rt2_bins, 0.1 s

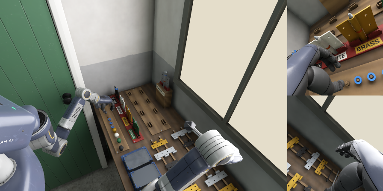R 582 -198 1170, 0 0 -100, 100 0 0, 96, tips 15 -12 123, 21 106 124, 4 106 125, -13 107 122, -28 104 102. L 446 476 923, 4 1 -100, -99 -10 -4, 27, tips 15 -26 125, 24 -68 126, 7 -68 125, -10 -41 66, -21 -39 59. Base. Camera 199 -311 1749, 42 63 -66, 83 -55 0

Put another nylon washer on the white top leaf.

0 128 128 128 128 128 128 0 128 128 128 128 128 128 128 128 128 128 128 128 128 128 128 125 123 124 128 128 128 185 128 128 128 128 128 128 128 128 128 128 128 128 128 128 128 128 128 128
